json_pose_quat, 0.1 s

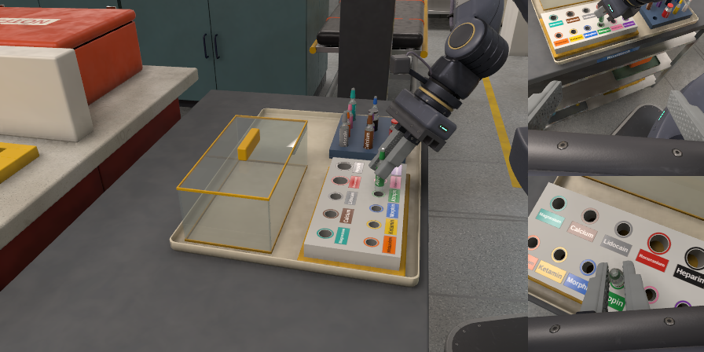R 501 -8 896, 60 6 -80, 11 -99 0, 14. L 273 217 1081, 43 -61 -66, -77 -63 7, 110. Camera 745 650 1287, -7 -86 -51, -99 11 -4
{"right": {"position": [0.501, -0.008, 0.896], "rotation": [0.015, -0.947, -0.050, -0.318], "gripper": 0.014}, "left": {"position": [0.273, 0.217, 1.081], "rotation": [0.206, 0.830, -0.377, 0.355], "gripper": 0.110}}

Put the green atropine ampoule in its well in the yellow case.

{"right": {"position": [0.501, -0.008, 0.890], "gripper": 0.011}, "left": {"position": [0.273, 0.218, 1.081], "rotation": [0.206, 0.830, -0.377, 0.356]}}
